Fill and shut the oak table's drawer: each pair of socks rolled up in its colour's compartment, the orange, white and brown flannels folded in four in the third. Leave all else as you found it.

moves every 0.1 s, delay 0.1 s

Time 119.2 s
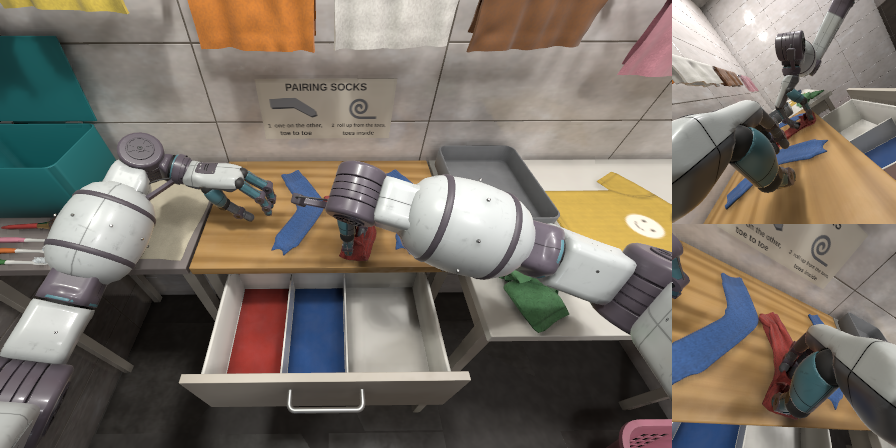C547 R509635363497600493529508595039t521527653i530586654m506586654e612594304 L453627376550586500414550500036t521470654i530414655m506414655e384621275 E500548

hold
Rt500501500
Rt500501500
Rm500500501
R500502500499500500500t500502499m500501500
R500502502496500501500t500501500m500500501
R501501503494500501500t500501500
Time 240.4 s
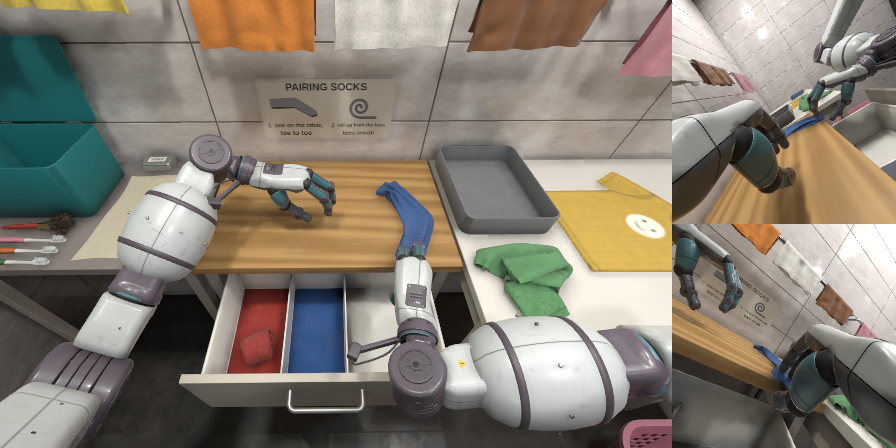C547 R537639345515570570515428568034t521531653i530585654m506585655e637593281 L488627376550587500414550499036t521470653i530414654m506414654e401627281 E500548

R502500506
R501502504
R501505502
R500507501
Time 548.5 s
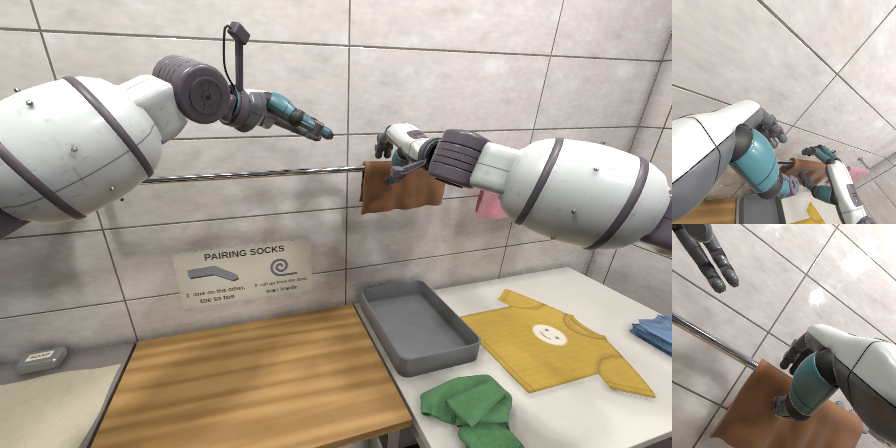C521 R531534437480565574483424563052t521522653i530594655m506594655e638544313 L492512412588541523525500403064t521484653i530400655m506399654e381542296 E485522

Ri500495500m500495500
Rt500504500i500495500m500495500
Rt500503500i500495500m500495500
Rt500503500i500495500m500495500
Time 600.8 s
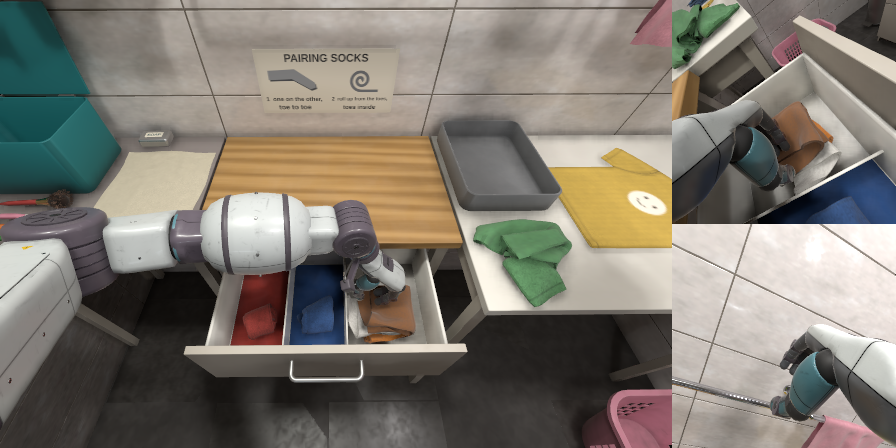C551 R612493411489585552516450585052t522522653i530594655m506594654e659517269 L521672331474597500403474500026t521466653i530419655m506419655e400593312 E500552

hold
hold
Lm499499500
Li499501500
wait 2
L499500500
L498500500
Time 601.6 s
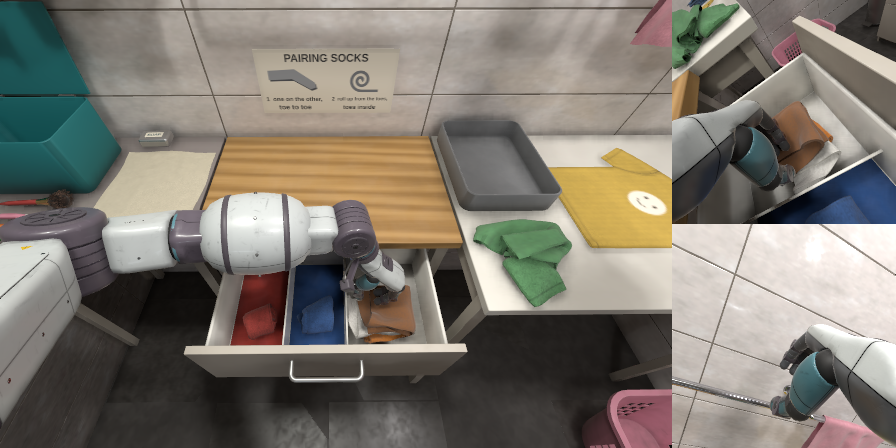C551 R612493411489585552516450585052t522522653i530594655m506594654e659517269 L520672331474597500403474500027t521466653i530419655m506418654e400593312 E500552

L497500500
L497500499
L497500499
Lm500501500
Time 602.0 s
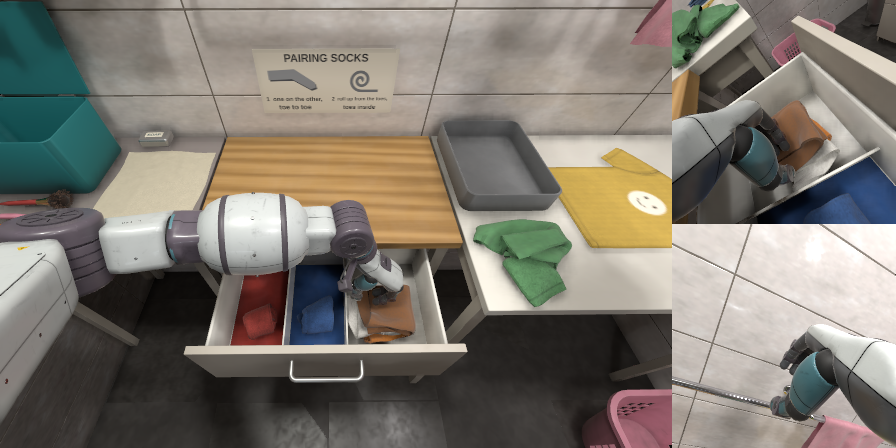C551 R612493411489585552516450585052t522522653i530594655m506594654e659517269 L519672331474597500403474500027t521466653i530419655m506418655e399593311 E500552

L498500500
L497500500
L497500500
L497500499
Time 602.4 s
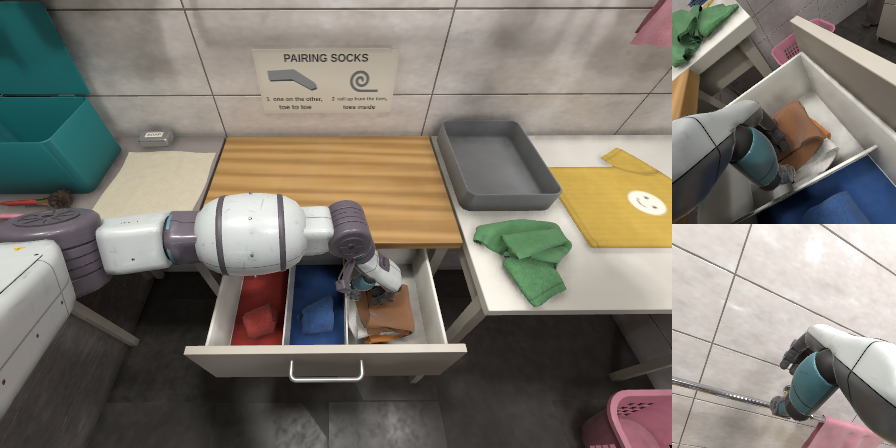C551 R612493411489585552516450585052t522522653i530594655m506594654e659517269 L518672331474597500403474500026t521466653i530419655m506419655e398593311 E500552

L497500499
Li501500500
L499500500
hold
hold
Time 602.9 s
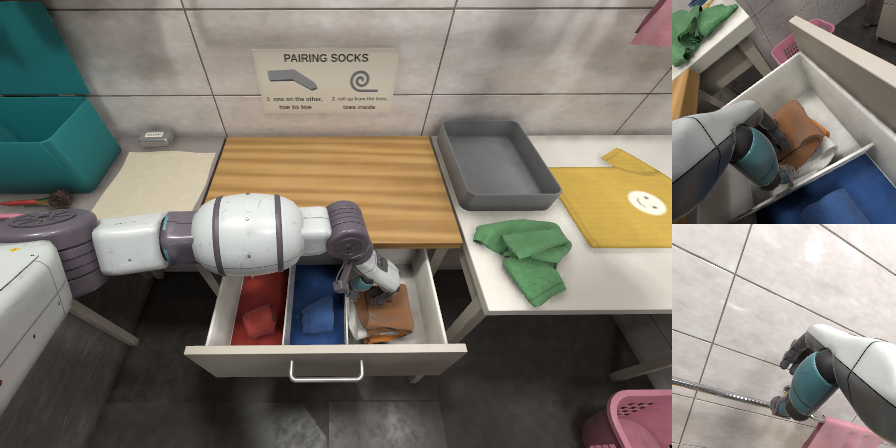C551 R612493411489585552516450585052t522522653i530594655m506594654e659517269 L518672330474597500403474500026t521466653i531419655m506419655e397593311 E500552

hold
L500497500i499500500e500495503
L500493500
L500489500
L500487499
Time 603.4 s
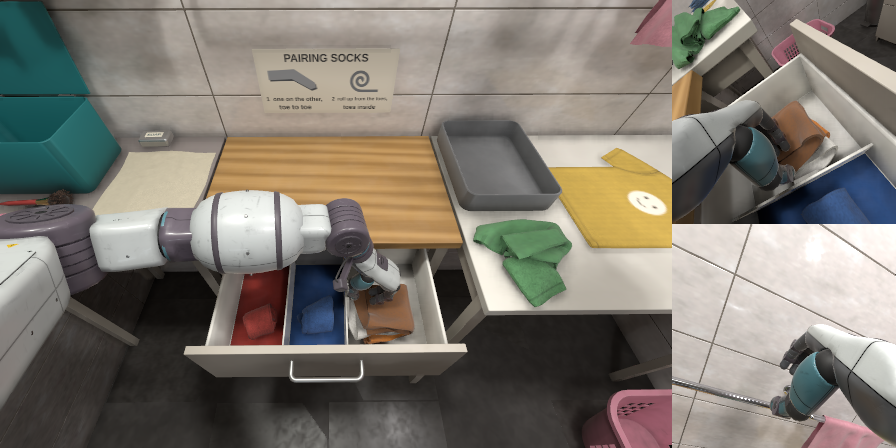C551 R612493411489585552516450585052t522522653i530594655m506594654e659517269 L517670330474597500403474500026t521466653i530419655m506419655e397591311 E500552

L501484499500499499500
L502484498500499498500
L502485498500499497500
L502485498500499496500
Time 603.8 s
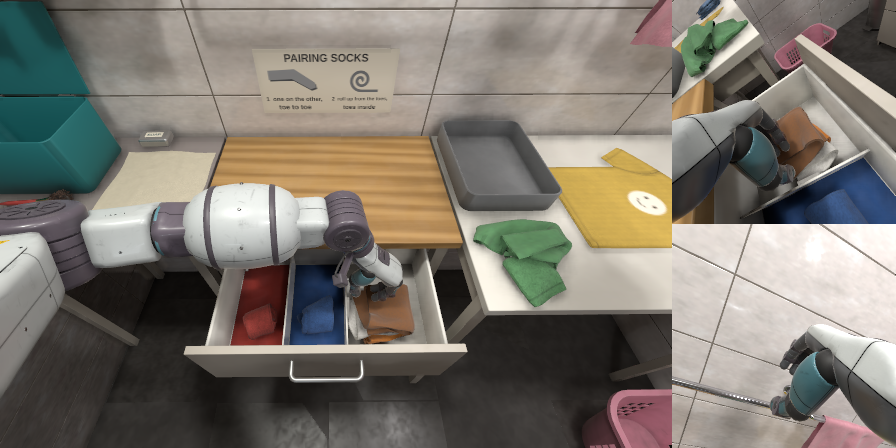C551 R612493411489585552516450585052t522522653i530594655m506594654e659517269 L518663330477597500403477499026t521466653i530419655m506419654e395589312 E500552

L501485498500498496500
L502486498500498496500
L503485497500499496500
L502485498500499497500
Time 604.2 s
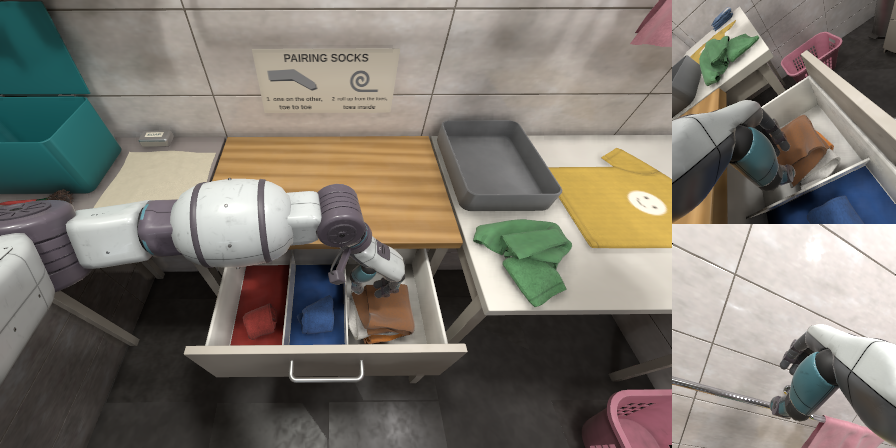C551 R612493411489585552516450585052t522522653i530594655m506594654e660517269 L520657329483599499402483496026t521466653i530419655m506419654e392588310 E500552

L502485498500498497500
L502485498500498496500
L502486498500499496500e494495499
L502486497500499496500
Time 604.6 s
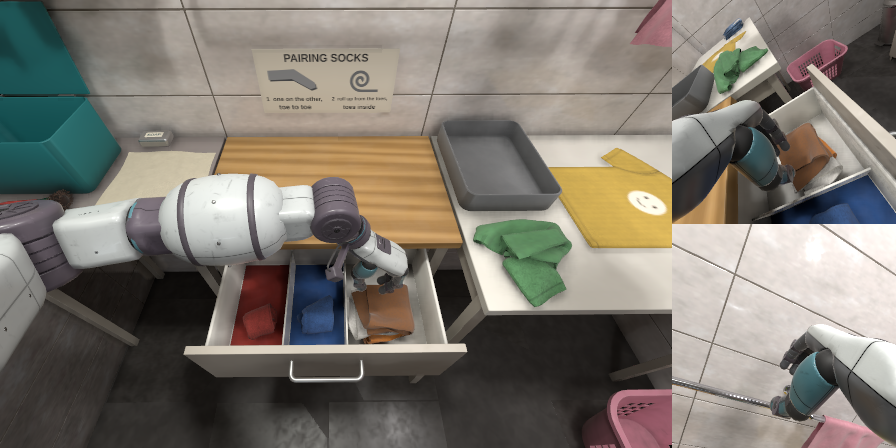C551 R612493411489585552516450585052t522522653i530594655m506594654e660517269 L521650328489599500401489494026t521466653i530419655m506419654e389587310 E500552

L502488498500499497500
L501492499500499498500
L501496500
hold
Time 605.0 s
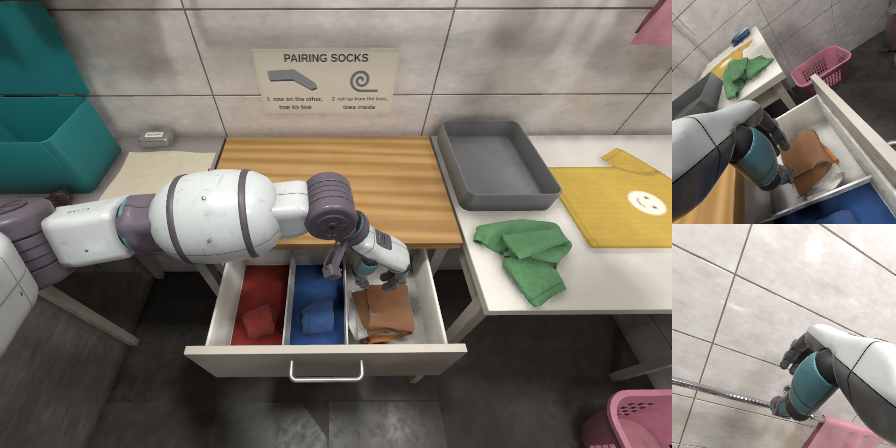C551 R612493411489585552516450585052t522522653i530594655m506594654e659517269 L521647327491600500401491493026t521466653i530419655m506419654e388586309 E500552

L500500500
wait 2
L500503500500500501500
L500507500500501502500
L500511501500502503500
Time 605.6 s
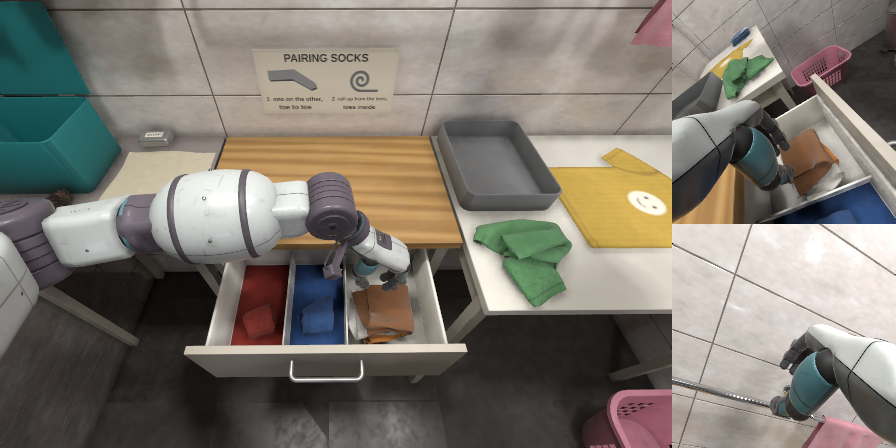C551 R612493411489585552516450585052t522522653i530594655m506594654e660517269 L521648327490599499401490493026t521466653i530419655m506419654e389586310 E500552

L499514502500502504500
L499516502500501505500
L500516501500502505500
L500515501500502505500
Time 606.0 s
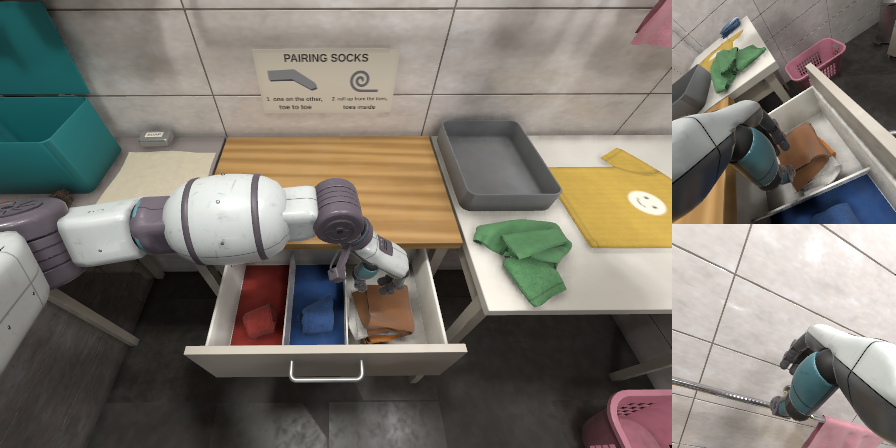C551 R612493411489585552516450585052t522522653i530594655m506594654e659517269 L521655328483598500402483497026t521466653i530419655m506419654e392588311 E500552

L499516502500502505500
L499516501500502505500
L499516501500502505500e509500505
L500515501500501504500
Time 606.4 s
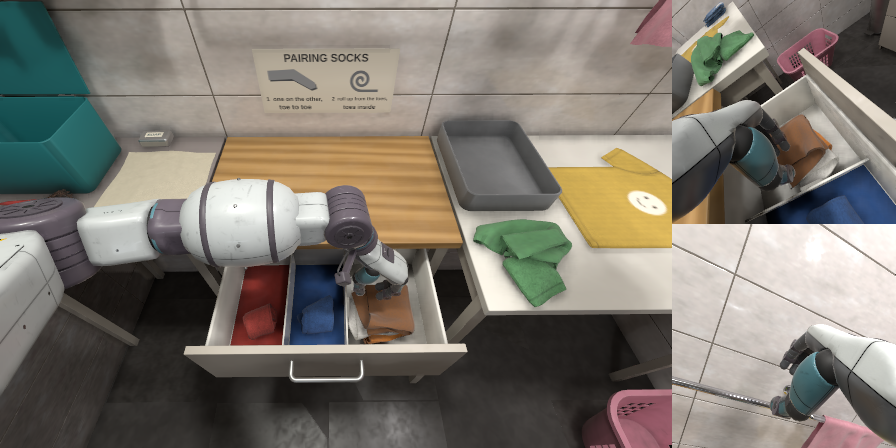C551 R612493411489585552516450585052t522522653i530594655m506594654e659517269 L520661328476597500403476499026t521466653i530419655m506419654e396589313 E500552

L500515500
L500516499500501501500
L500515499
L500512499500500500500
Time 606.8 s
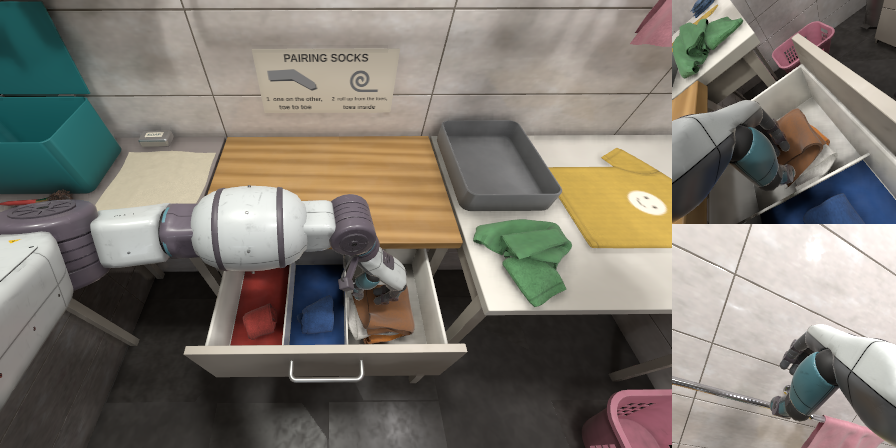C551 R612493411489585552516450585052t522522653i530594655m506594654e659517269 L520667328474597500403474500026t521466653i530419655m506419654e398591312 E500552

L499509500
L499505500
hold
hold
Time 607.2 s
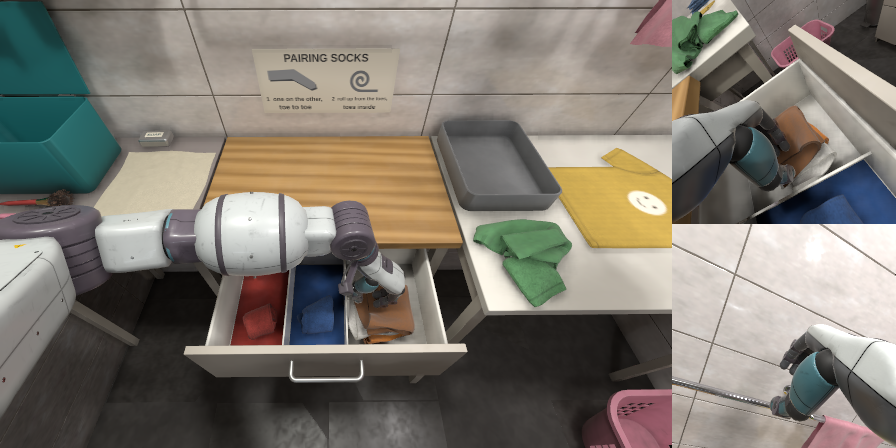C551 R612493411489585552516450585052t522522653i530594655m506594654e659517269 L520670328474597500403474500026t521466653i530419655m506419654e398592312 E500552

L500500499
L500500498
L499500496
L498500495
L498500495
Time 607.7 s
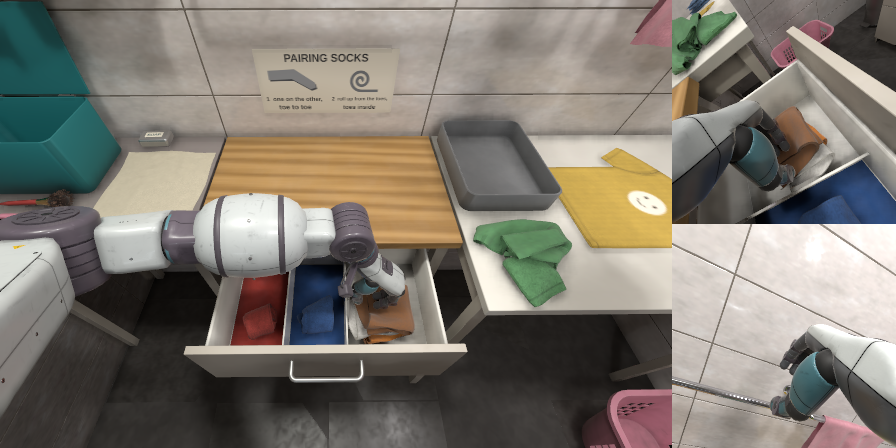C551 R612493411489585552516450585052t522522653i530594655m506594654e659517269 L519670327474597500403474500026t521466653i530419655m506419654e398592311 E500552

L498500495
L498500495
L498500495
L498500495
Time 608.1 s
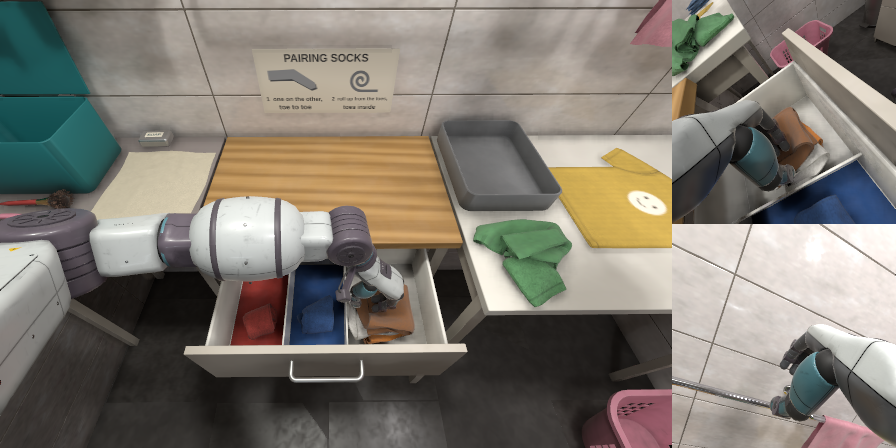C551 R612493411489585552516450585052t522522653i530594655m506594654e659517269 L518670324474597500403474500026t521466653i530419655m506419654e397593310 E500552

L498500494
L498500495
L498500495
L498500495
